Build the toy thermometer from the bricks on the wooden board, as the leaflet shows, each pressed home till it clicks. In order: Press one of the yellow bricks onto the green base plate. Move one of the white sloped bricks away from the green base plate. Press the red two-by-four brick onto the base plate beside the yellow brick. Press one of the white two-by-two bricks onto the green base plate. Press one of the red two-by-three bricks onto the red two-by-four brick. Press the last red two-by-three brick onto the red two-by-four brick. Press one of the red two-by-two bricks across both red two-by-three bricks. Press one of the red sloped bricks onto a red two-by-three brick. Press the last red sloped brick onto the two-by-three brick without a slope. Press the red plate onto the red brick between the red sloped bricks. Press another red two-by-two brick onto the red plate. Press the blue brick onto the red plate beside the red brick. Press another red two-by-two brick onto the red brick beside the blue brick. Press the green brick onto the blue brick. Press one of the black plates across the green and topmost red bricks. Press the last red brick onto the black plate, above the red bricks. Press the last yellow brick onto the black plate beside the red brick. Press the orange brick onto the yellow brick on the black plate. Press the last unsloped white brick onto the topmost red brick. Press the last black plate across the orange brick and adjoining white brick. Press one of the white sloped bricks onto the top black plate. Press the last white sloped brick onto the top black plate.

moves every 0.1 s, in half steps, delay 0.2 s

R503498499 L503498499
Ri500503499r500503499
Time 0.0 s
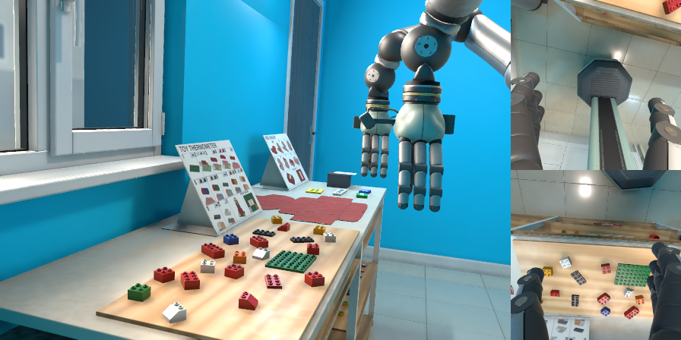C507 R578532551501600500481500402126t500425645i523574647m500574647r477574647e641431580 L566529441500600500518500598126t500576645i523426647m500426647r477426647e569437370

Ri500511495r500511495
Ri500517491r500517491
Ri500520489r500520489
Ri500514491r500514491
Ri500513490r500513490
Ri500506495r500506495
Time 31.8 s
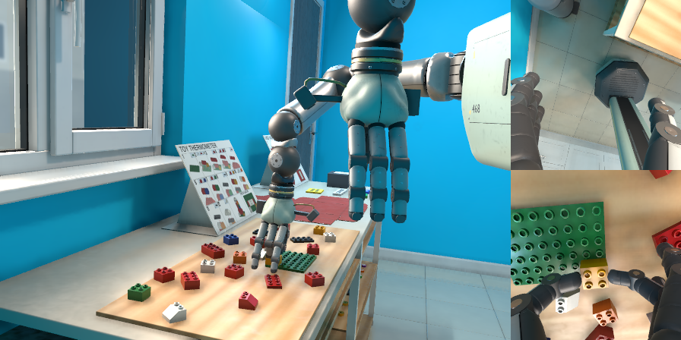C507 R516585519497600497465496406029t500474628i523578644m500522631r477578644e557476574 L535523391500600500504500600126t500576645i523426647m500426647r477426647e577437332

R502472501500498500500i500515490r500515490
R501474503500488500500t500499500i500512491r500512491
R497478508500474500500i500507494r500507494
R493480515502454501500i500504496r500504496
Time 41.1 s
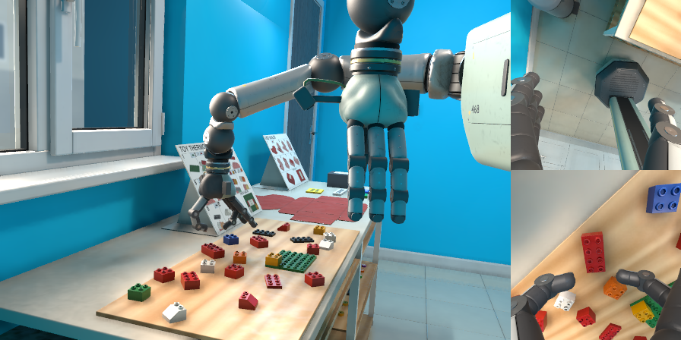C507 R478575535501600500582500557044t500468628i523603629m500530631r477602629e544471553 L535523391500600500504500600126t500576645i523426647m500426647r477426647e577437332

R503498503
hold
hold
hold
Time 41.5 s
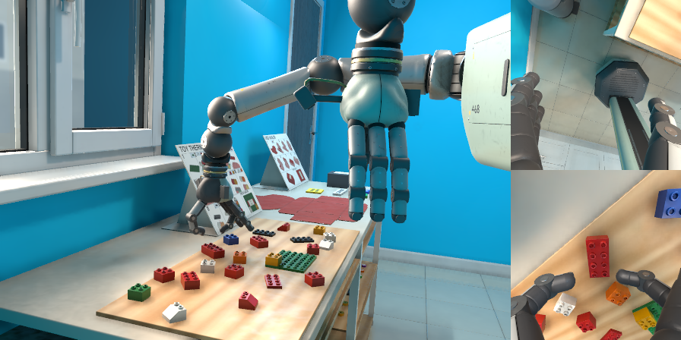C507 R477578535500600500580500559044t500468628i523603629m500530631r477602629e543473551 L535523391500600500504500600126t500576645i523426647m500426647r477426647e577437332

R503518503
R503538505t500503501m500498500
R503544503t500507501m500495500
R502534501t500506500m500495500
R504524501t500505500m500495500
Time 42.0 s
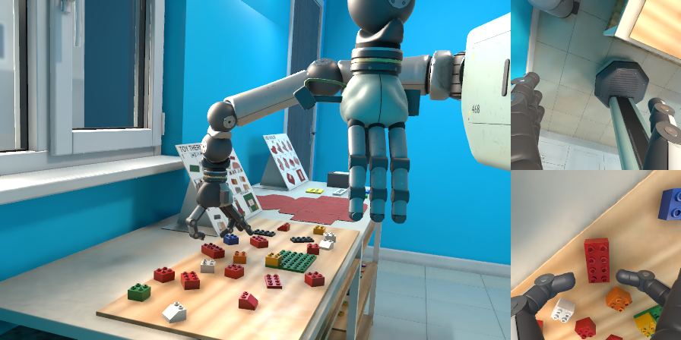C507 R477582535500600500581500559044t500468629i523603629m500530631r477602629e543476550 L535523391500600500504500600126t500576645i523426647m500426647r477426647e577437332

R502512501t500503500m500495500
Rt500503500m500495500
Rm500500499
R502500501t500503500m500501500
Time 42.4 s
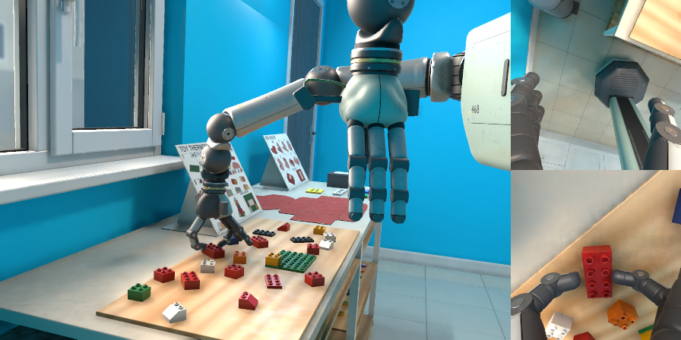C507 R477588535500600500581500559033t500474629i523603629m500524631r477602629e542480548 L535523391500600500504500600126t500576645i523426647m500426647r477426647e577437332

Rt500503500
Rt500504499
Rt500502498m500494498r500499500
Rt500509494i500497502m500482491r500497503
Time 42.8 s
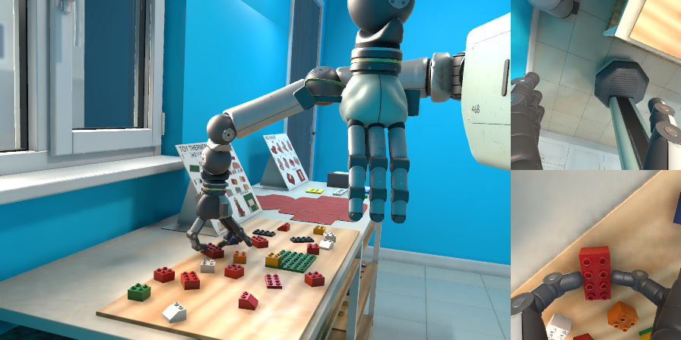C507 R477589535500600500581500559030t500476629i523603629m500524630r477602629e542480548 L535523391500600500504500600126t500576645i523426647m500426647r477426647e577437332

Rt500515491i500494505m500472483r500494505
R502494501t500517490i500493505m500472482r500494505
R502488501t500519489i500494505m500471482r500493506
R503478499t500520488i500494505m500471482r500494505
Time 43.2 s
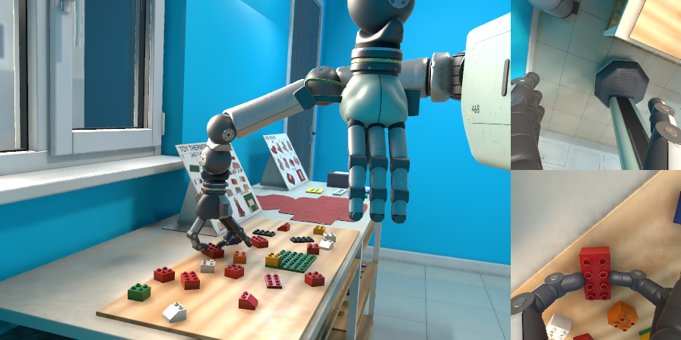C507 R477588535500600500581500559026t500478628i523600632m500521629r477601631e542480548 L535523391500600500504500600126t500576645i523426647m500426647r477426647e577437332

R506470500500502500500i500493504r500496503
R521464499500510500500i500493504
R539458496500520500500i500494504e516466541
R568460493500534500500i500493504m500471481e529468564
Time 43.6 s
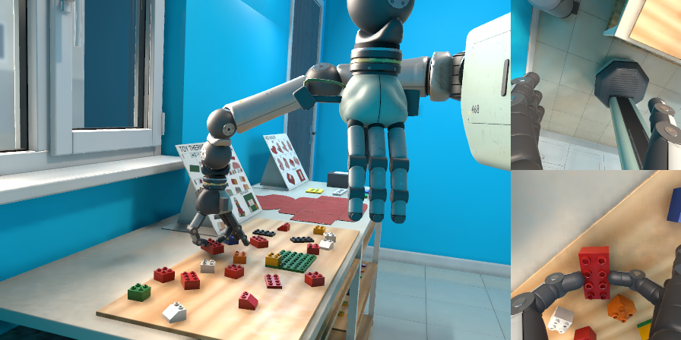C507 R477584535500600500581500559025t500478629i523593637m500521630r477591639e543478550 L535523391500600500504500600126t500576645i523426647m500426647r477426647e577437332

R590466490498546499500e542480577
R599474486498552499500e545490574
R604482486498554499500t500520486i500495502r500499500e546498564
R606490485498554499500i500495502e544504557 Le495500503
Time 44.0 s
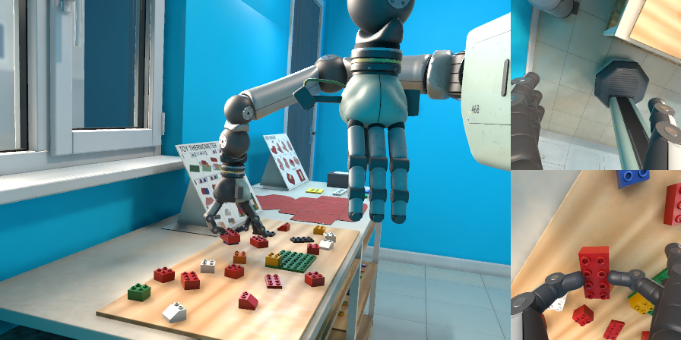C507 R490576533499600500593501537025t500478630i523584642m500521630r477590640e550471565 L535523391500600500504500600126t500576645i523426647m500426647r477426647e577437332

R606496485499554497500
R604506486499554497500r500496502
R595514487499552497500r500494503
R568524491499540497500
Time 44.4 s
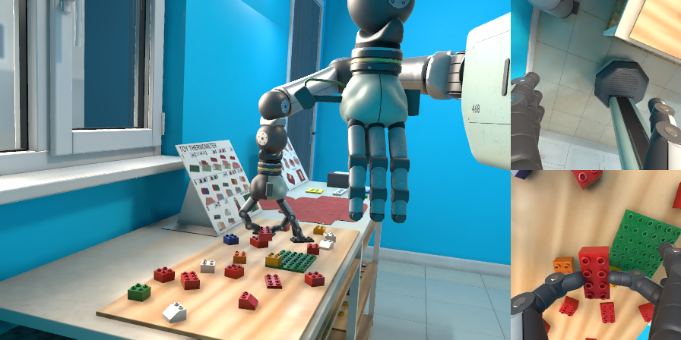C507 R513573530499600500600501497025t500478630i523579644m500521630r477588640e561471578 L535523391500600500504500600126t500576645i523426647m500426647r477426647e577437332

R540526494500526500500r500495503
R520518498500514500500r500495502
hold
hold
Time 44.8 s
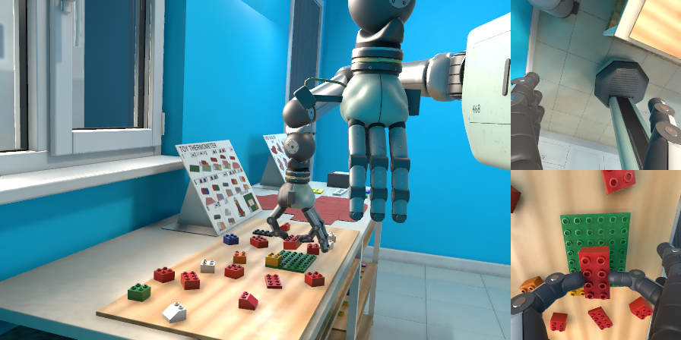C507 R528578529499600500594501467025t500478630i523578645m500521630r477582643e566475583 L535523391500600500504500600126t500576645i523426647m500426647r477426647e577437332

hold
R501504503505498510500
R501510504510500520500
R501516503508500515500
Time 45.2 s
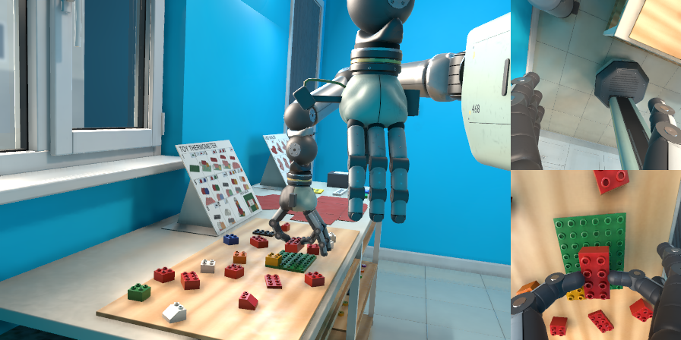C507 R528579528500600500594500465025t500478630i523578645m500521630r477578645e566476584 L535523391500600500504500600126t500576645i523426647m500426647r477426647e577437332

R500520500
R498522499
R496520499e490506491
R499512497
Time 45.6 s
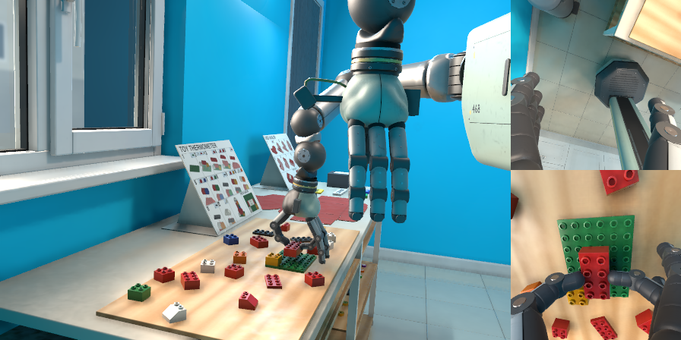C507 R528581529490599505593511466025t500478630i523578645m500521630r477578645e566478584 L535523391500600500504500600126t500576645i523426647m500426647r477426647e577437332

R499502496499500502500
R499500497
R499500502
R501502504
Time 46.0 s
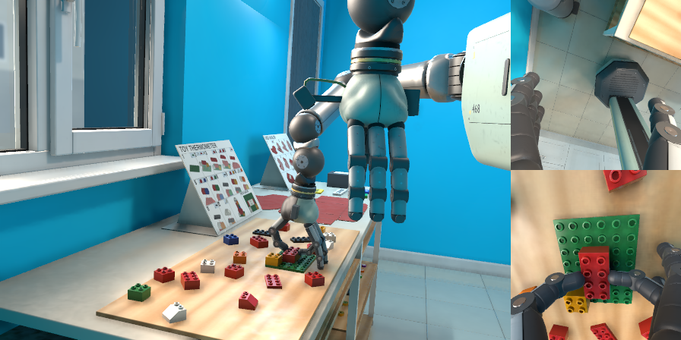C507 R527585529490599505593511466025t500478630i523578645m500521630r477578645e565479583 L535523391500600500504500600126t500576645i523426647m500426647r477426647e577437332

R504502506
R506502502
R507502498m500471483r500499500
R503502497
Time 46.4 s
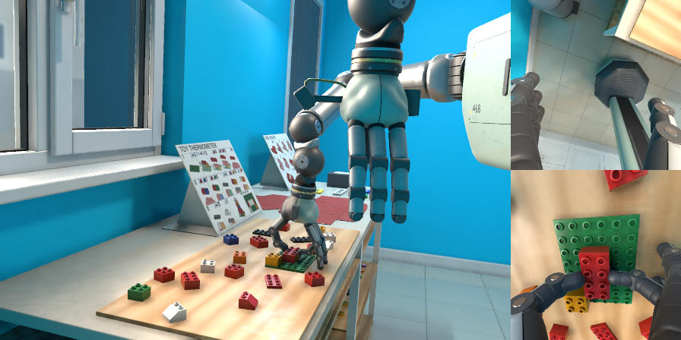C507 R527585529489599504593511466025t500478630i523578645m500521630r477578645e566479583 L535523391500600500504500600126t500576645i523426647m500426647r477426647e577437332

R501506496
R503518499
R502532501
R503532503t500519488m500470481
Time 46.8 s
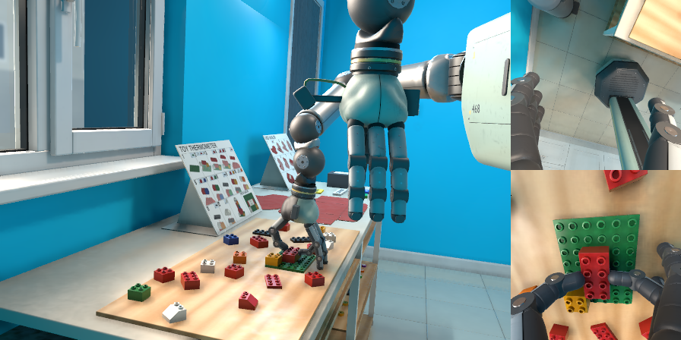C507 R527585529489599505593512466025t500478629i523578645m500521630r477577645e565479583 L535523391500600500504500600126t500576645i523426647m500426647r477426647e577437332

R504530501
R504528501
hold
R504524501t500515492m500476487r500499501
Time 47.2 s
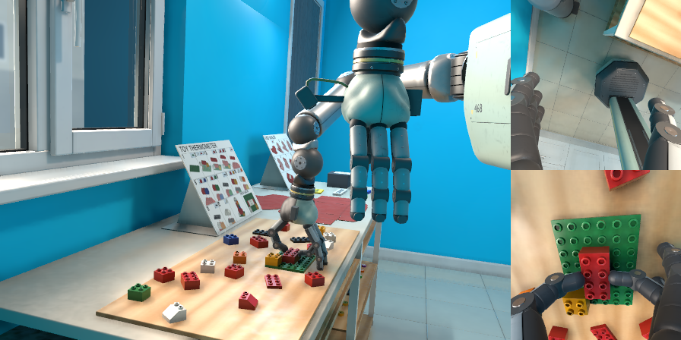C507 R527586529491600503594509466025t500478629i523579644m500521629r477578644e566480583 L535523391500600500504500600126t500576645i523426647m500426647r477426647e577437332

R504512501t500505498m500490497r500500501
R504500501t500499500m500499501r500499500
R504498501m500500501r500500499
Rt500499500m500501500r500501499
Rt500498500m500501500
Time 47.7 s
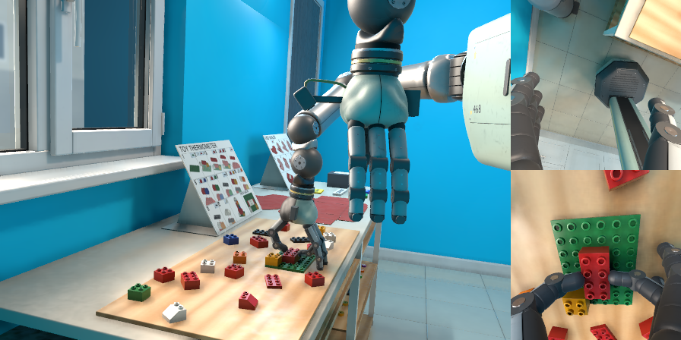C507 R527586529492600503594509466025t500478629i523578644m500521630r477577645e566480583 L535523391500600500504500600126t500576645i523426647m500426647r477426647e577438332

R504498499t500496500i500505498m500504500r500503499
R503494499t500492500i500506497m500508500r500512495
R502488501t500492501i500514492r500520489
R502478501i500515491m500505500r500516491
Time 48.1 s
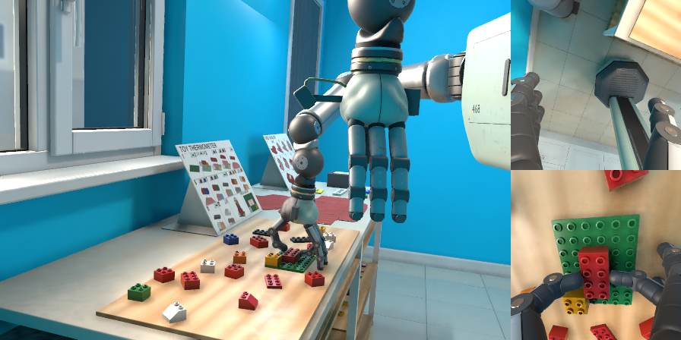C507 R527586529490599504593511466029t500476629i523579644m500523630r477578644e566479583 L535523391500600500504500600126t500576645i523426647m500426647r477426647e577437332

R501472498t500496500i500514491r500513491
R495470496502492501500t500498500i500510493r500507494
R487470494502480501500i500507494
R470468484503464499500i500505496r500503497e480476485
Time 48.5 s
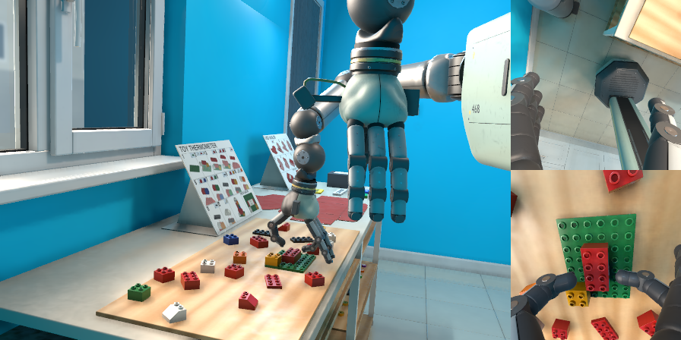C507 R527582529490599504593511466042t500469629i523593637m500529630r477596635e566478583 L535523391500600500504500600126t500576645i523426647m500426647r477426647e577437332

R455470477503450499500e467474472
R444476473504438499500
R440480470505432497500
R439484469505432497500
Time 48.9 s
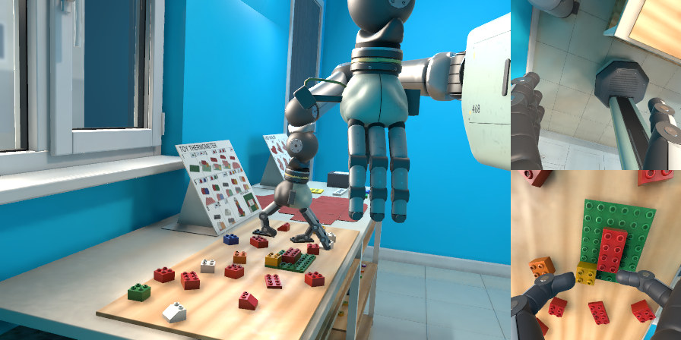C507 R522576526489599504598511486044t500468629i523602630m500530630r477602630e563473580 L535523391500600500504500600126t500576645i523426647m500426647r477426647e577437332

R437488469504430499500
R435490468503428497500
R437492469503430497500
R437496469503430497500e461482434
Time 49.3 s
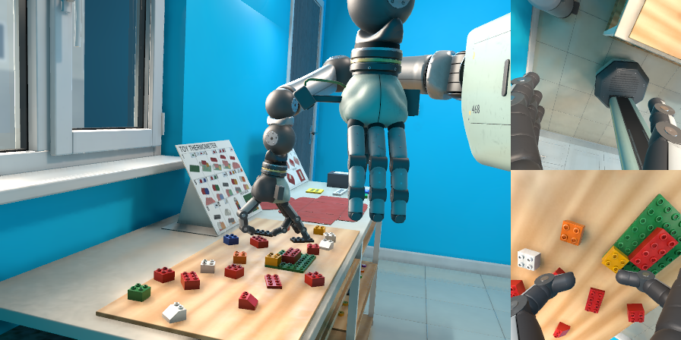C507 R506572518490599501590509543044t500468629i523602629m500530630r477602629e555470571 L535523391500600500504500600126t500576645i523426647m500426647r477426647e577438332

R439500469506430496500e458486423
R433500467506428496500
R439508469504430495500
R444514473504434495500
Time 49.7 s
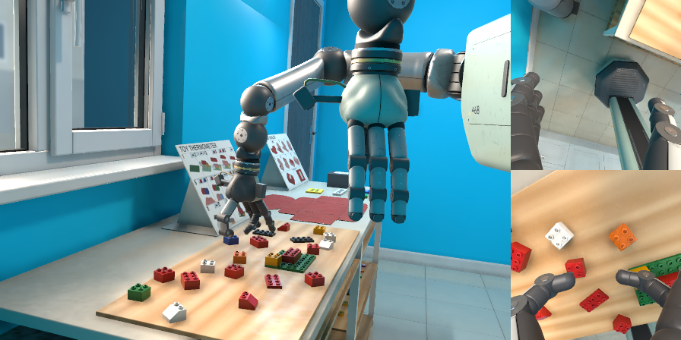C507 R492571511494600499555504584044t500468629i523602630m500530630r477602629e546466557 L535523391500600500504500600126t500576645i523426647m500426647r477426647e577438332

R454518479503442497500
R471520486503458497500
R487518494501474498500
R496510499500488500500
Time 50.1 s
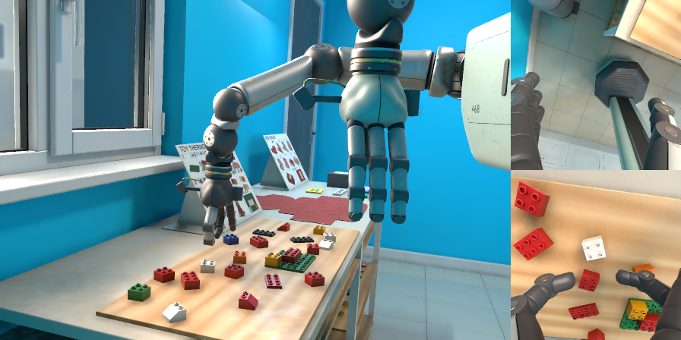C507 R480575505499600499509501600044t500468629i523602630m500530630r477602629e539468539 L535523391500600500504500600126t500576645i523426647m500426647r477426647e577437332

hold
hold
hold
R503520505
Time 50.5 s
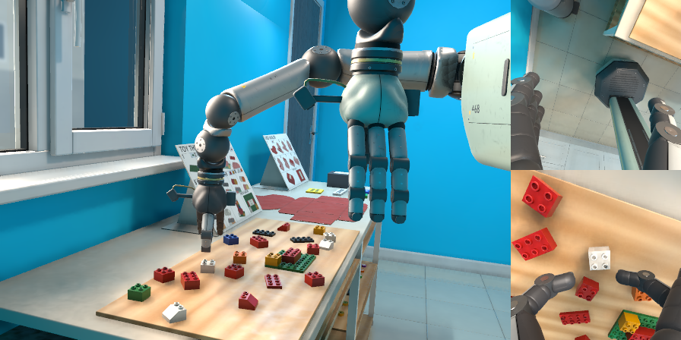C507 R477578504500600500496500600044t500468629i523602630m500530630r477602629e538470533 L535523391500600500504500600126t500576645i523426647m500426647r477426647e577437332

R502540507t500504500m500499501
R503544505t500507500m500496501
R501534503
R502524501m500495500
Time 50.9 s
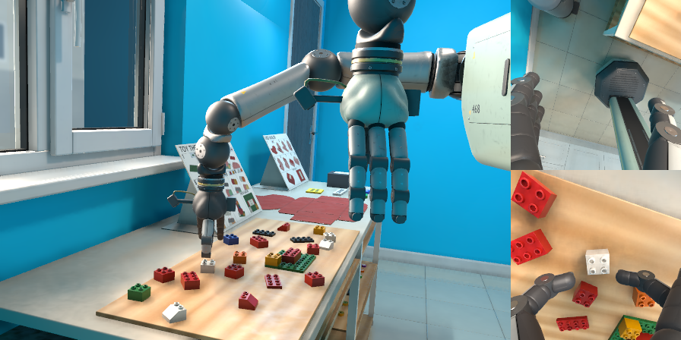C507 R478581504500600500497500600044t500468629i523602630m500530630r477602629e538473533 L535523391500600500504500600126t500576645i523426647m500426647r477426647e577438332

R504514501t500503500m500495500
Rt500502500m500495500
R503502503t500502500m500499500
Rt500503500m500501500
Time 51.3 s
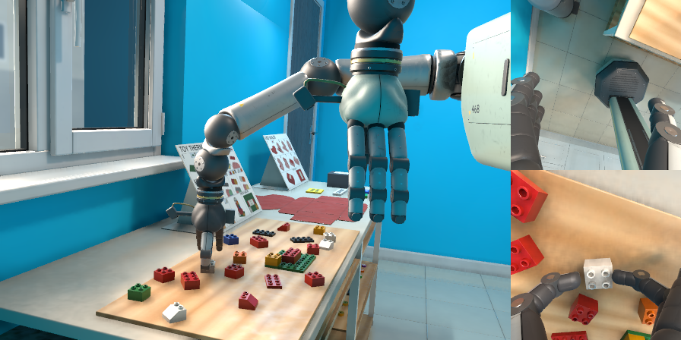C507 R477588504500600500497500600033t500474629i523602630m500525631r477602629e538477531 L535523391500600500504500600126t500576645i523426647m500426647r477426647e577437332

Rt500503500
Rt500504500
Rt500502498m500492497r500499501
Rt500509494i500497502m500480490r500496504
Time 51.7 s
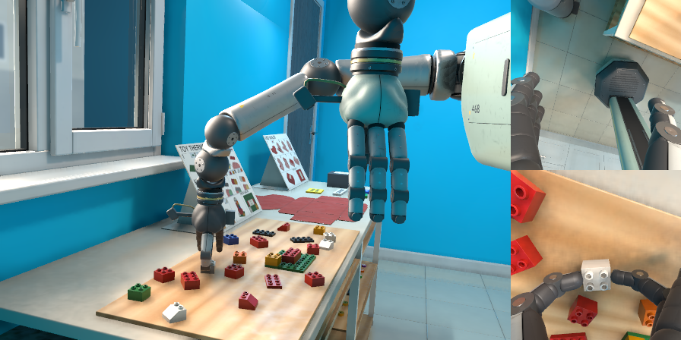C507 R477589504500600500497500600030t500476630i523602630m500524631r477602629e538478531 L535523391500600500504500600126t500576645i523426647m500426647r477426647e577437332

R503496503t500516490i500494505m500471482r500494505
R504492501t500518489i500493505m500472482r500494505e500510500
R502488501t500520489i500494505m500471482r500494505
R502480501t500520488i500494505r500494505
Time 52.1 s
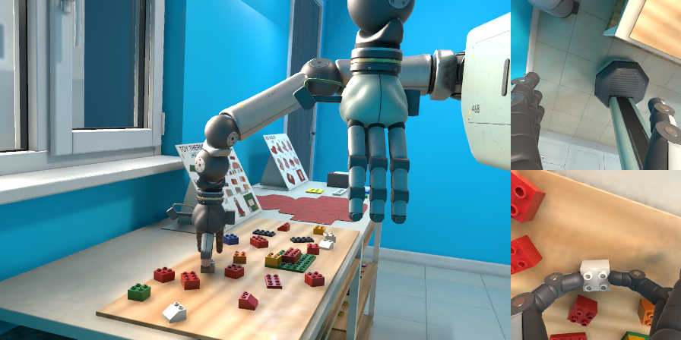C507 R477588504500600500497500600025t500478629i523599633m500521629r477598633e538477531 L535523391500600500504500600126t500576645i523426647m500426647r477426647e577437332

R504470501i500493504r500493505
R515464511500502500500i500493504
R529458522500506500500
R549460542500512500500i500493504m500470480r500496502
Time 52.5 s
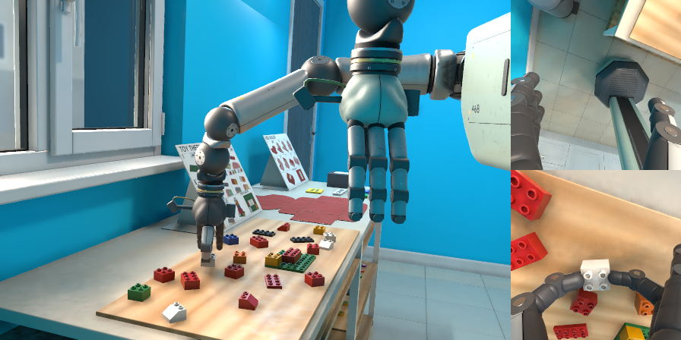C507 R478584504500600500497500600025t500478629i523590639m500521630r477591639e538476533 L535523391500600500504500600126t500576645i523426647m500426647r477426647e577437332

R566466555498516499500i500493504r500495503
R574472562498516499500
R580478564498518499500i500494503r500495503
R580486564499518497500
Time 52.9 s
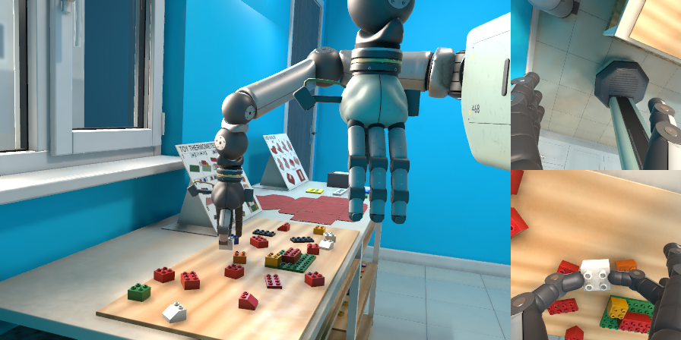C507 R489575514499600500506500600025t500478629i523583643m500521630r477586641e542468549 L535523391500600500504500600126t500576645i523426647m500426647r477426647e577438332

R580490564501518498500
R580494564501518498500
R580502564499518497500
R576510563498516499500
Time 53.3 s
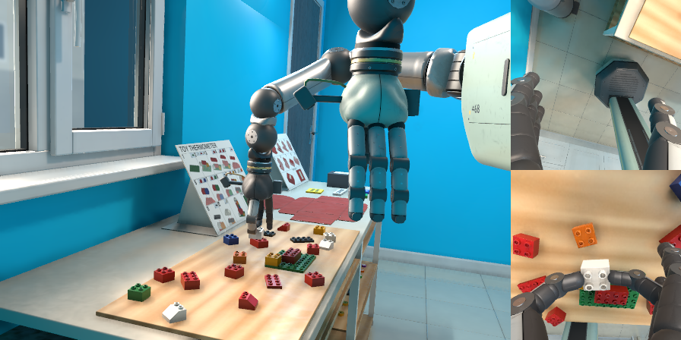C507 R503572527499600500518500598025t500478629i523579645m500521630r477582644e554465570 L535523391500600500504500600126t500576645i523426647m500426647r477426647e577438332

R567518558500514500500
R551526542501512498500
R530528523501508498500
R512518508
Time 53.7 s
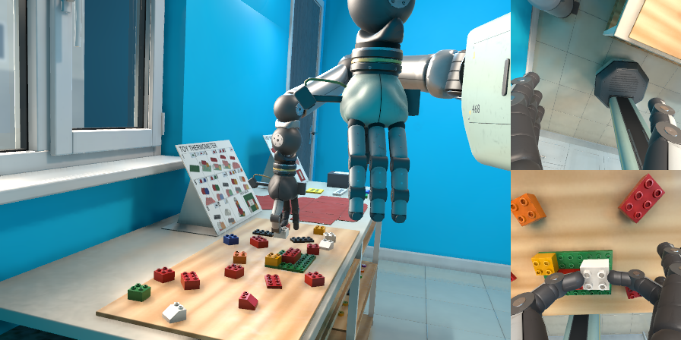C507 R521575542500600500531500595025t500478630i523579645m500520630r477582644e568467585 L535523391500600500504500600126t500576645i523426647m500426647r477426647e577438332

hold
hold
hold
hold
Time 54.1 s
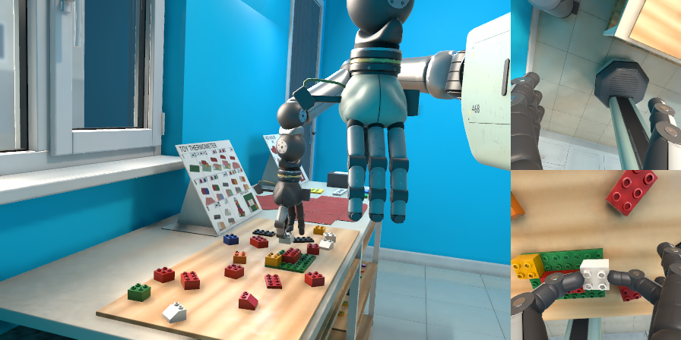C507 R523579543500600500534500594025t500478630i523579645m500520630r477582644e570469587 L535523391500600500504500600126t500576645i523426647m500426647r477426647e577437332

hold
R498506499488502504500
R496514499477502507500
R499518502481500506500t500520486i500499500m500471481
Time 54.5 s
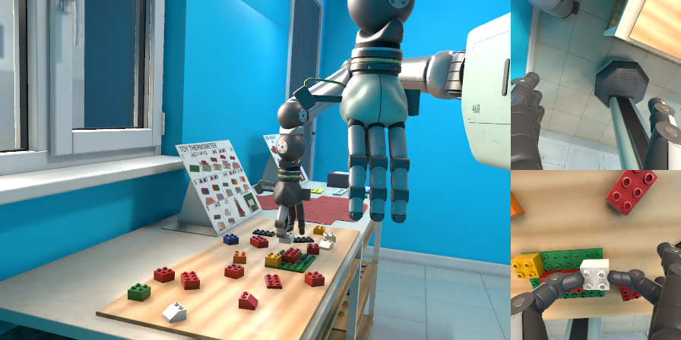C507 R523579543500600499534501594025t500478630i523579645m500520630r477582644e570469587 L535523391500600500504500600126t500576645i523426647m500426647r477426647e577437332

R502520501
R501522496
R502520494
R502510494
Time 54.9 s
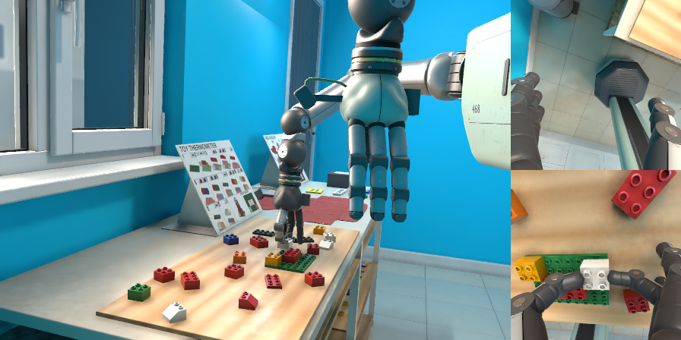C507 R523583543496599488534512593025t500478630i523577645m500520630r477582644e576472591 L535523391500600500504500600126t500576645i523426647m500426647r477426647e577437332

R502502494
R505502497
R507502498
R506502502
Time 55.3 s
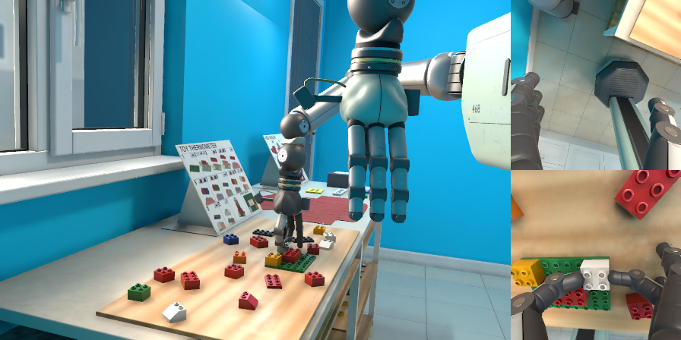C507 R522585542496599489534512593025t500478630i523578645m500521630r477582644e575473590 L535523391500600500504500600126t500576645i523426647m500426647r477426647e577437332

R503502505
R499502504e491496497
R497502501
R498502499
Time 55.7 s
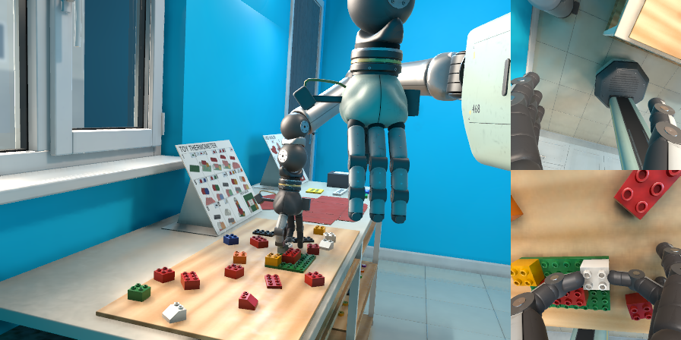C507 R523585543496599488534512593025t500478630i523578645m500520630r477582644e575474590 L535523391500600500504500600126t500576645i523426647m500426647r477426647e577437332

R501504496
R501514498
R502522501
R502522501t500519487m500470480
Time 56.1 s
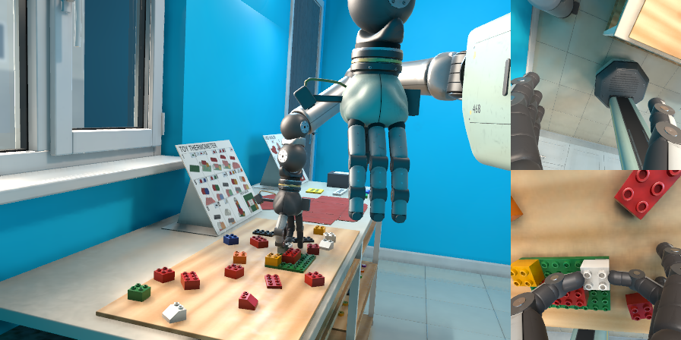C507 R523585542496599488534512593025t500478630i523578645m500521630r477582644e574473590 L535523391500600500504500600126t500576645i523426647m500426647r477426647e577437332

hold
hold
hold
R503508503t500515491m500476486
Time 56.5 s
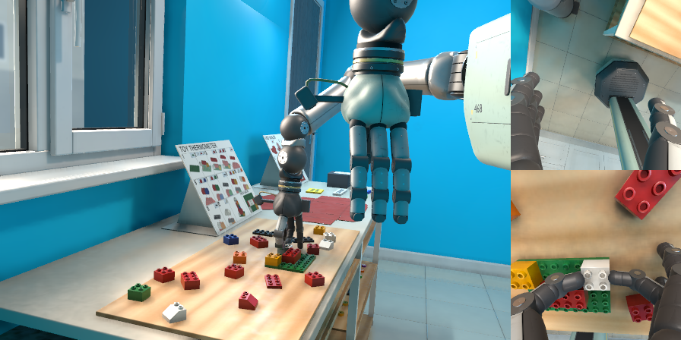C507 R523586542496600491534510593025t500478629i523578644m500521630r477583643e573473589 L535523390500600500504500600126t500576645i523426647m500426647r477426647e577437332

R503500503t500505498m500490497
R502498501t500500499m500500501r500501500
Rt500499499m500501500r500501500
Rr500499500
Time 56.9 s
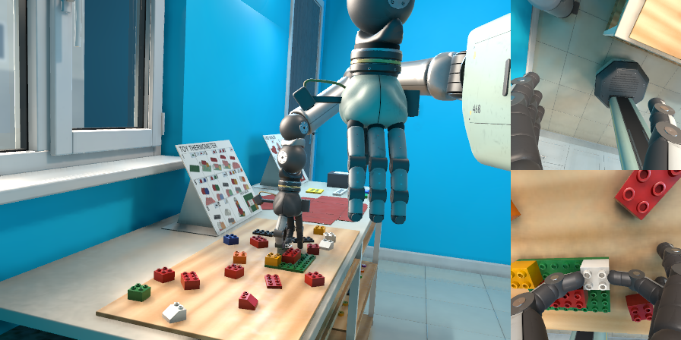C507 R522586542497599490534510593025t500478630i523578644m500520630r477582644e573473589 L535523391500600500504500600126t500576645i523426647m500426647r477426647e577438332

R504498501t500499500m500501500r500500499
R504494501t500496500i500502499m500503500r500503498
R502488501t500492500i500506497m500507500r500507495
R502480501t500491501i500518490m500508500r500513492
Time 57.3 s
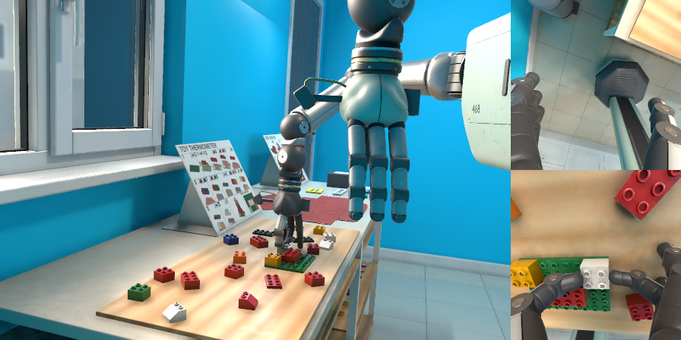C507 R523585542496599489534512593027t500477629i523578644m500522631r477583643e574473590 L535523391500600500504500600126t500576645i523426647m500426647r477426647e577437332

R502472501500504500500t500493500i500515491r500512492
R492464510501516498500i500513492r500512491
R480462523503528497500t500499500i500510492
R463466542504542495500
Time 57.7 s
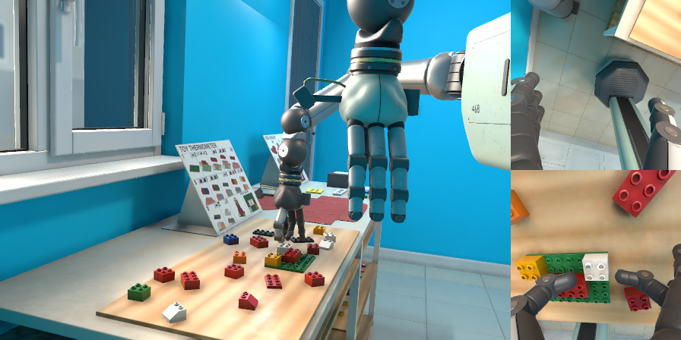C507 R522581543496599489537512592043t500469629i523593637m500529631r477596635e576472591 L535523391500600500504500600126t500576645i523426647m500426647r477426647e577437332

R451476558507552492500i500505496r500504496
R443486565509556492500i500503498
R446498562508556494500e465500474
R462512546508548496500e466504474
